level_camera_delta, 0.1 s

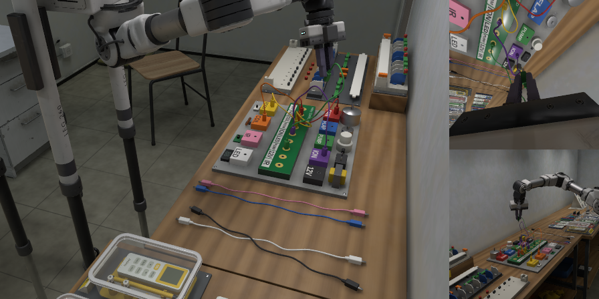R 266 438 1034, 15 92 -36, 91 1 41, 11. Base. Camera 677, 0 55 83, 100 0 0

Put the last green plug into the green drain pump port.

R526523502481515492489
